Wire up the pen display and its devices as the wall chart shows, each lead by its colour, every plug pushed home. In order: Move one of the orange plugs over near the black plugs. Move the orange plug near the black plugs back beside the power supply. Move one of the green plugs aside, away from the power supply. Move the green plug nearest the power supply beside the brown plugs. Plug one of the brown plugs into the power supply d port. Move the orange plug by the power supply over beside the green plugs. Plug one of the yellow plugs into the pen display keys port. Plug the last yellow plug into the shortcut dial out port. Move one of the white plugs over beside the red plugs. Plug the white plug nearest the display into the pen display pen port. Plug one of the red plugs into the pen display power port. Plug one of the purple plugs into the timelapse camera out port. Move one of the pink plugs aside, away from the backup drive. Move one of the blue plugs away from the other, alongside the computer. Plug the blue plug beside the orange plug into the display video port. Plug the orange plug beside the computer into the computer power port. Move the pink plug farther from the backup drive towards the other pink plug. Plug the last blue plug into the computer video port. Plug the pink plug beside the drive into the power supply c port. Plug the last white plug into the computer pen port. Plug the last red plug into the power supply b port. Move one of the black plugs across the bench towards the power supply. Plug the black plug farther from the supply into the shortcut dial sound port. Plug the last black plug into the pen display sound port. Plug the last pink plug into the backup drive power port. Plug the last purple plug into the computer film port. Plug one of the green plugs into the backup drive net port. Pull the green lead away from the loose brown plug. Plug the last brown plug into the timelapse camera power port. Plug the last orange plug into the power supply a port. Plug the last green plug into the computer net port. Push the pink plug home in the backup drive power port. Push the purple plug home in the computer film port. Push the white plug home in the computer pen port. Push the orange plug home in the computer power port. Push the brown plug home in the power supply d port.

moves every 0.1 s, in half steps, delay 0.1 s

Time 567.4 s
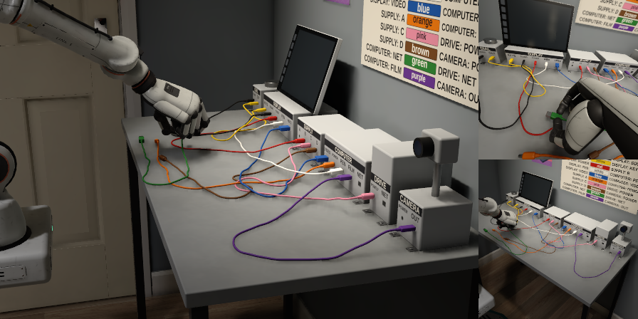C518 R462626681504591542598503483000t524552654i526582657m509564589r486561579l469560572e354527594

R513492507499538498500
R512494501499538498500t502520489
R511496494500536500500
R509498488500536500500
R509500486500538500500
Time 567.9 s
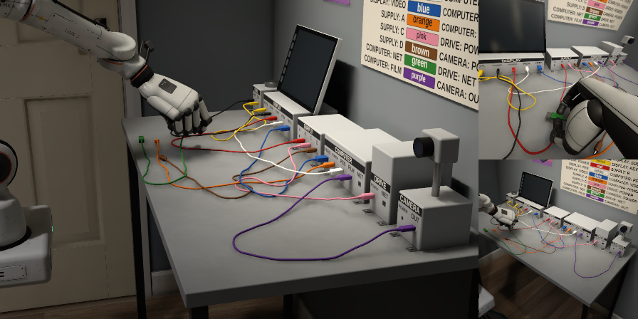C518 R466624680519591538586503450000t524552654i526582657m509564589r486561579l469560572e359527598

R509500486500538500500
R510502485498536501500
R509502484498536501500
R509502484498538501500
R509500486500536500500
